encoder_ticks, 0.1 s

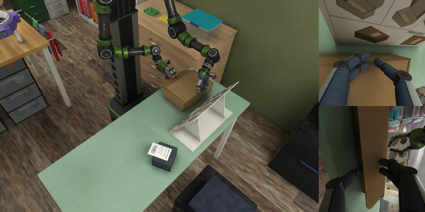R joints -62 -14 98 -31 -71 65, 406 37 65, 95 4 -29, 29 5 95, 30, tips 0 -24 145, 12 23 147, -12 23 147. L joints -3 22 71 61 -80 84, 646 48 108, 23 -35 -91, -4 -94 35, 8, tips 0 13 145, 12 -12 147, -12 -12 146. Torso joints 699. Base. Camera 1198 -904 1204, -45 46 -77, 70 72 2
1342,1891,3168,1700,1244,2786,30,0,-24,145,12,23,147,-12,23,147,2011,2297,2856,2737,1139,3003,8,0,13,145,12,-12,147,-12,-12,146,699,0,0,2048

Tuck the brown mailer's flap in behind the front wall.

1348,1894,3168,1702,1244,2779,29,0,-23,145,12,23,147,-12,23,147,2010,2296,2843,2738,1146,2992,19,0,13,145,12,-12,147,-12,-32,152,698,0,0,2048
